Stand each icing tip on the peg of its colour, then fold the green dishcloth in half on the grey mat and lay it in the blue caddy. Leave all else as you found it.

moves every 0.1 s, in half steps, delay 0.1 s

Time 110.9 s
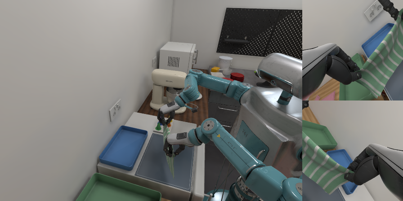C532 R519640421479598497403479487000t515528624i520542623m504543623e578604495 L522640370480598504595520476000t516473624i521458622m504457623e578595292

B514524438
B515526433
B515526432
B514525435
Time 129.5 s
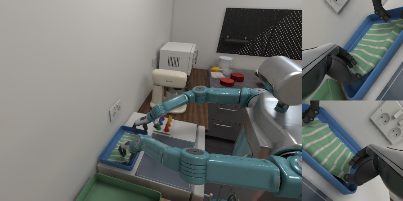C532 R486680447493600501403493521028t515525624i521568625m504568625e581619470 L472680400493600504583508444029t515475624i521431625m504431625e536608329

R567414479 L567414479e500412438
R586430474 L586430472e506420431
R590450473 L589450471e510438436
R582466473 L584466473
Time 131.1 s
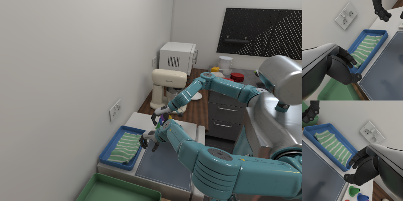C532 R516657438493600501403493521028t515525624i521568625m504569625e593607487 L502657391494600504583507444028t515475624i521432625m504431625e539586308

hold
hold
hold
hold
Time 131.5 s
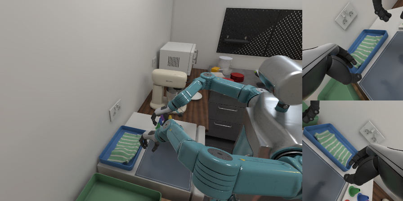C532 R516657438493600501403493521028t515525624i521568625m504569625e593607487 L502657391494600504583507444028t515475624i521432625m504431625e539586308

done
